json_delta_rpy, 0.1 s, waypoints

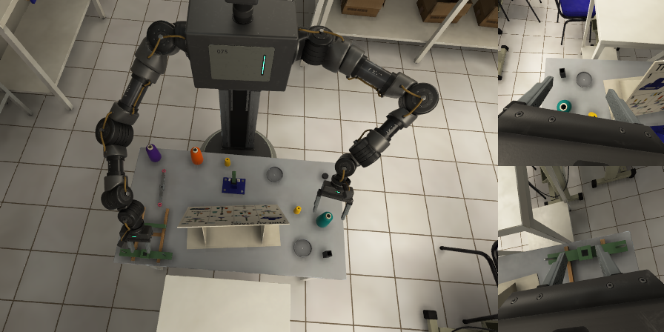R 700 -383 114, 50 -1 -86, -3 -100 -1, 54. L 569 359 258, 65 -15 -74, -26 -97 -3, 100. Base. Camera 871 -4 1388, -40 4 -92, -1 100 5

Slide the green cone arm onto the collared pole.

{"right": {"position": {"x": 5.1, "y": -2.1, "z": -6.2}, "rotation": {"roll": -0.5, "pitch": 0.0, "yaw": -0.7}}, "left": {"position": {"x": 32.7, "y": -22.1, "z": -51.6}, "rotation": {"roll": 0.3, "pitch": 4.5, "yaw": 1.5}}, "base": {"forward": 0.5, "left": 0.0, "turn_left": 0.0}}
